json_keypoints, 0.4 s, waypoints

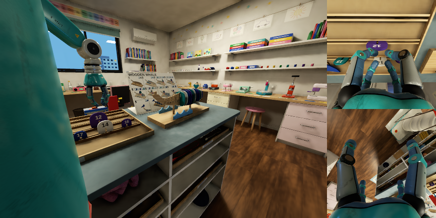R 369 -196 1180, 0 0 -100, 0 100 0, 126, tips 0 -73 123, 72 0 123, 0 72 123, -72 0 123. L 202 625 969, 1 0 -100, 70 71 1, 25, tips 0 19 123, 19 0 123, 0 -19 123, -20 0 123. Base. Head 52 17. Camera 132 73 1089, 59 75 -30, 78 -62 0
{"right": {"points": [369.3, -196.2, 1299.7, 369.3, -269.1, 1179.6, 369.2, -123.0, 1179.8], "thumb": [0.0, -72.6, 123.2], "index": [72.4, 0.0, 123.3], "middle": [0.0, 72.4, 123.3], "ring": [-72.4, 0.0, 123.3]}, "left": {"points": [200.9, 625.8, 1088.9, 218.0, 641.5, 969.1, 186.3, 609.5, 968.8], "thumb": [0.0, 19.3, 122.9], "index": [19.2, 0.0, 123.4], "middle": [0.0, -19.1, 123.2], "ring": [-19.8, 0.0, 123.5]}, "base": [0.0, 0.0, 0.000], "head": [0.902, 0.302]}

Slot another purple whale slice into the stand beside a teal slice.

{"right": {"points": [372.3, -195.8, 1299.7, 372.1, -268.7, 1179.6, 372.0, -122.6, 1179.8]}, "left": {"points": [202.7, 625.6, 1088.6, 219.8, 641.7, 968.8, 187.8, 609.1, 968.5], "thumb": [0.0, 18.9, 122.7], "index": [19.9, 0.0, 123.0], "middle": [0.0, -18.8, 123.1], "ring": [-19.7, 0.0, 123.3]}, "base": [-17.9, 0.0, 0.000]}
